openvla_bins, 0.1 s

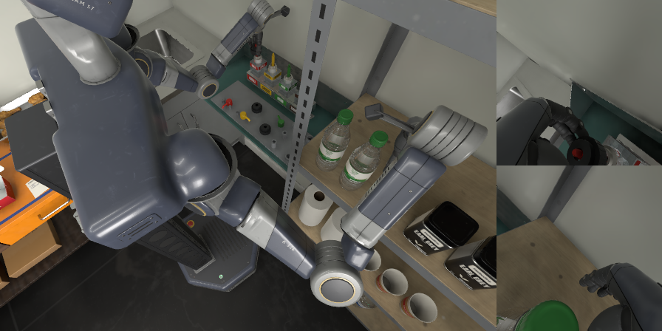R 348 -32 580, 6 49 87, 58 -73 36, 96, tips 15 -12 123, 21 106 124, 4 106 125, -13 107 122, -28 104 102. L 29 -489 1032, 7 50 86, 35 80 -49, 38, tips 16 -16 124, 24 -70 125, 6 -69 125, -10 -42 56, -22 -42 51. Base. Camera 1744, -7 -48 -87

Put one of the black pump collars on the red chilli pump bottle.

128 128 128 128 128 128 255 128 128 128 128 128 128 128 128 128 128 128 128 128 128 128 128 129 130 128 128 128 63 128 128 128 128 128 128 128 128 128 128 128 128 128 128 128 128 128 128
